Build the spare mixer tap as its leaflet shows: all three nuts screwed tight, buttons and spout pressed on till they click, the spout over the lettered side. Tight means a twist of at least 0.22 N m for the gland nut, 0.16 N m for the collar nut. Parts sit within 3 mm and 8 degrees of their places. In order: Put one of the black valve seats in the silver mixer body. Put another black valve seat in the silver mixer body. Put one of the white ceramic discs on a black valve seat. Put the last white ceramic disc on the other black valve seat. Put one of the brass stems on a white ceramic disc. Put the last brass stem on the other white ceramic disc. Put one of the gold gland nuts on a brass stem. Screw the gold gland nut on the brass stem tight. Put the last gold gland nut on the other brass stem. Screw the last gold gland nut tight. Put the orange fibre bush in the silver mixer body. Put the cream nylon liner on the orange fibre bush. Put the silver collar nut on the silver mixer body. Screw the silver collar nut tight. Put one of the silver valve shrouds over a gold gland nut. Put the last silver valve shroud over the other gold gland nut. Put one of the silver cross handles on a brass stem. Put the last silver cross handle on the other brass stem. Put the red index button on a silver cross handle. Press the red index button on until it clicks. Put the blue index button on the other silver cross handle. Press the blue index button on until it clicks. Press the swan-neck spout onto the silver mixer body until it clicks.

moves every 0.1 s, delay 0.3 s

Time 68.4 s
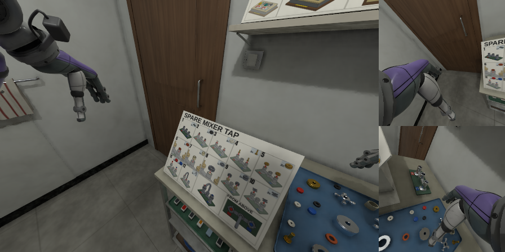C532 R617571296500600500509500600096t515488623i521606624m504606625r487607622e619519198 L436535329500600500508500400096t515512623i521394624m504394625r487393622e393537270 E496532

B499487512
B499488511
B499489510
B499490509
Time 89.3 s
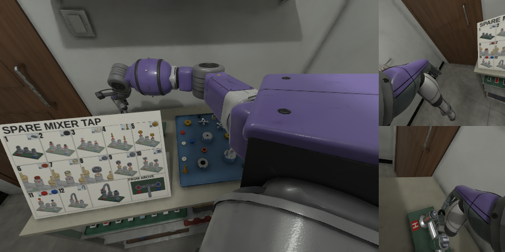C542 R420593371501600499431501572006t518532607i518561608m507545566r490542558e512542344 L394542207500600500586500449096t515512623i521394624m504394625r487393622e425532129 E440543

hold
hold
hold
hold
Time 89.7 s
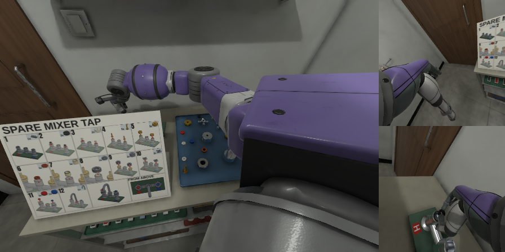C542 R419597371500600500431500572006t518532607i518561608m507545566r490542558e511543343 L394542207500600500586500449096t515512623i521394624m504394625r487393622e425532129 E440543

hold
R500502500499500499500
R500504500498500499500
R500504500497500498500
R500504500497500498500
R500504501497500498500
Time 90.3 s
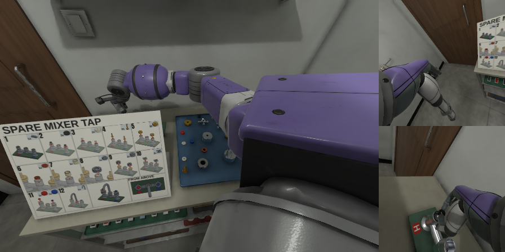C542 R419597371500600500431501572006t518532607i518561608m507545566r490542558e511543343 L394542207500600500586500449096t515512623i521394624m504394625r487393622e425532129 E440543

R501504500497500499500
R501504501498500499500
R500505500499500499500
R500506500
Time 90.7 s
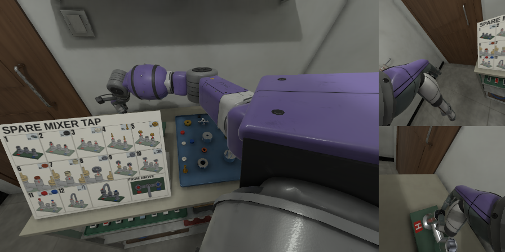C542 R419599371503600495431505572006t518532607i518561608m507545566r490542558e509544343 L394542207500600500586500449096t515512623i521394624m504394625r487393622e425532129 E440543

R500506500i500497499
Rt500501500i500499500
Rt500499500i500501500
Ri500502500
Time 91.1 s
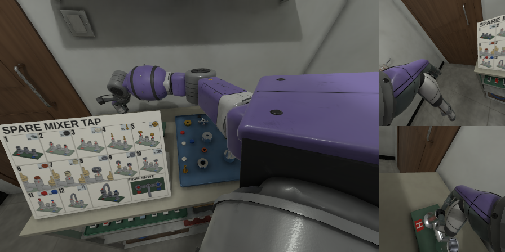C542 R419601371504600493431508572006t518532607i518561608m507545566r490542558e508545343 L394542207500600500586500449096t515512623i521394624m504394625r487393622e425532129 E440543

Rt500498500i500503500
Rt500497500i500504501
Ri499505502
Ri499505502
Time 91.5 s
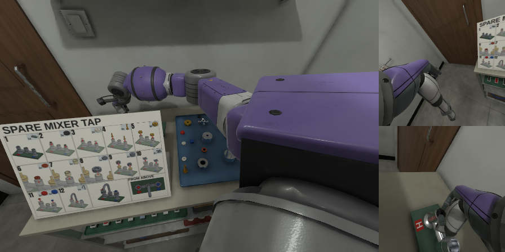C542 R419601372504600494431508572007t518531607i518561607m507545566r490542558e508545343 L394542207500600500586500449096t515512623i521394624m504394625r487393622e425532129 E440543

hold
R500501501i499505502
R500500501
R500499501
R500498500i500501500m500500502r500499502
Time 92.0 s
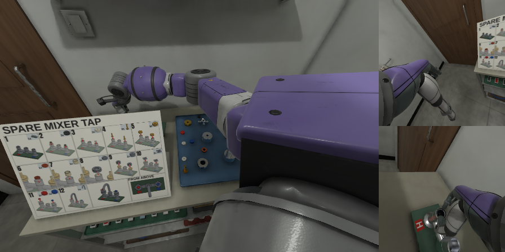C542 R419601371504600494431507572012t518528607i518564607m507545566r490542558e508545343 L394542207500600500586500449096t515512623i521394624m504394625r487393622e425532129 E440543

Ri500499499m500499505r500499504
Ri500498499m500500506r500499505
Rm500500505r500499505
Rm500500503
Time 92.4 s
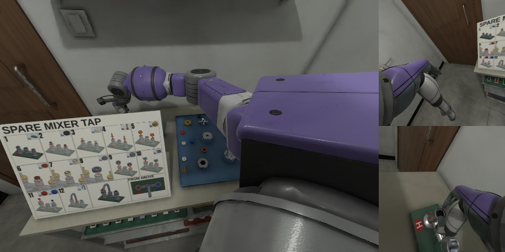C542 R420601372504600493431508572014t518528607i517568609m507544566r490542559e509545342 L394542207500600500586500449096t515512623i521394624m504394625r487393622e425532129 E441543

Rm500499502
Rr500500501
R500498500500501500500t499499500i500501500
R502489500500504500500
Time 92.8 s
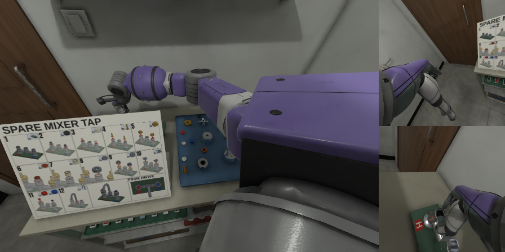C542 R420601372504600493431508572012t518528607i517567608m507544573r490540565e509545343 L394542207500600500586500449096t515512623i521394624m504394625r487393622e425532129 E440543

R505480501500508500500
R515478505500513500500
R525481508500516499500e517488505
R528489509501517499500
R525494507501516499500
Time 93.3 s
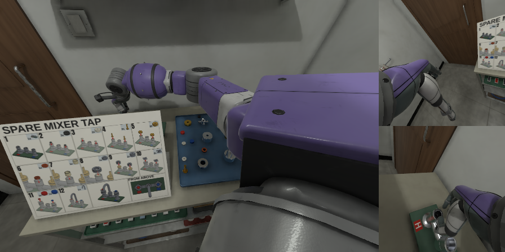C542 R420597372504600493435508576013t517527607i517567608m507543574r490540566e509543343 L394542207500600500586500449096t515512623i521394624m504394625r487393622e425532129 E441543

R522499506501516499500
R520500506500518499500
R521501507500519499500
R523502507501519499500
